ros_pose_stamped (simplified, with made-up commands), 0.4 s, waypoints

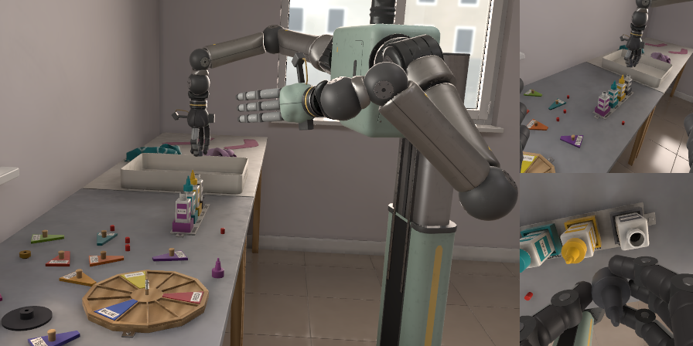R 479 -502 223, 0 1 -100, -35 -94 0, 26, tips 0 -19 144, 23 11 145, 0 24 148, -23 11 144. L 378 224 463, 33 -93 -16, -94 -34 4, 126, tips 0 76 145, 23 -74 147, 0 -74 147, -23 -74 147. Base. Camera 630 1355 585, -19 -95 -23, -98 19 4
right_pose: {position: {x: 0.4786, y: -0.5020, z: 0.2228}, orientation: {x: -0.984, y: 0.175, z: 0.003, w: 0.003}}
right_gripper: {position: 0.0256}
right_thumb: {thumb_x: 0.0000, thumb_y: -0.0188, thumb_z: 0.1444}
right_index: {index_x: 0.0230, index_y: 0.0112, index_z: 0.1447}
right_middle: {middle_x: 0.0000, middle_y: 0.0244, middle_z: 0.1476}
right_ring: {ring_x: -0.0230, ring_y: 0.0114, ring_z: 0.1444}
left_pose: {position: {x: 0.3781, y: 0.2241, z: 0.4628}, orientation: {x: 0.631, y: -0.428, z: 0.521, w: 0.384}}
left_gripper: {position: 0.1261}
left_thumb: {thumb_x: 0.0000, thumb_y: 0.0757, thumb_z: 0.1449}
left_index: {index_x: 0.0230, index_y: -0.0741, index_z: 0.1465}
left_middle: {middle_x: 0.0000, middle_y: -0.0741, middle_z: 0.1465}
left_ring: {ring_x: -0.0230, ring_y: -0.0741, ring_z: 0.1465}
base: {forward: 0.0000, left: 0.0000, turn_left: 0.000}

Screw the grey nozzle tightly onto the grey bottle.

right_pose: {position: {x: 0.4796, y: -0.5464, z: 0.1715}, orientation: {x: -0.988, y: 0.154, z: -0.001, w: 0.000}}
right_gripper: {position: 0.0117}
right_thumb: {thumb_x: 0.0000, thumb_y: -0.0173, thumb_z: 0.1445}
right_index: {index_x: 0.0230, index_y: 0.0142, index_z: 0.1457}
right_middle: {middle_x: 0.0000, middle_y: 0.0145, middle_z: 0.1456}
right_ring: {ring_x: -0.0230, ring_y: 0.0144, ring_z: 0.1454}
left_pose: {position: {x: 0.3787, y: 0.2238, z: 0.4628}, orientation: {x: 0.630, y: -0.428, z: 0.521, w: 0.384}}
base: {forward: 0.0000, left: 0.0001, turn_left: 0.000}
